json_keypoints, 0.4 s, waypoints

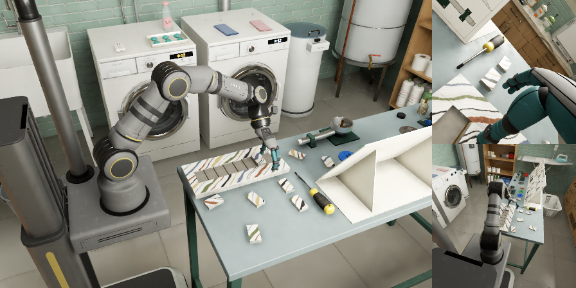R 539 -20 65, -1 1 -100, 4 -100 -1, 76, tips 12 -5 105, 18 84 105, 3 84 105. Base. Camera 58 -805 823, 28 74 -61, 94 -35 -1
{"arm": {"points": [539.7, -21.0, 185.0, 536.7, 28.0, 65.4, 540.4, -68.3, 64.6], "thumb": [12.4, -5.1, 104.6], "index": [17.9, 83.9, 105.3], "middle": [3.5, 83.9, 105.0]}, "base": [0.0, 0.0, 0.000]}

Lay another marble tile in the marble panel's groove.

{"arm": {"points": [563.4, -180.7, 175.8, 558.9, -132.4, 56.0, 567.0, -228.3, 55.6], "thumb": [12.5, -4.9, 104.7], "index": [17.9, 83.9, 105.4], "middle": [3.7, 83.9, 105.0]}}
